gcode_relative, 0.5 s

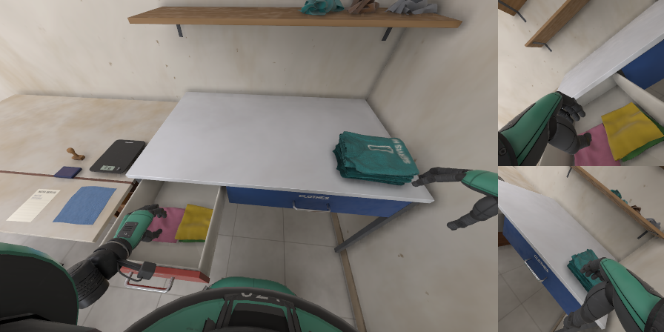R 335 -401 1003, 15 11 -98, 93 33 18, 88, tips 15 -5 125, 21 99 125, 4 98 125, -13 99 122, -28 99 105. L 281 312 835, 37 1 -93, -93 -5 -37, 32, tips 15 -24 124, 21 -70 125, 4 -71 125, -13 -71 122, -28 -73 109. Base. Head 6 46. Camera 109 8 1352, 64 7 -76, 10 -99 -1

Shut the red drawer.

T1 G91 G1 X0.0 Y0.0 Z0.0 A0.0 B0.0 C0.0 S88.0
T2 G91 G1 X-15.6 Y8.0 Z6.2 A0.1 B-1.7 C0.6 S32.1
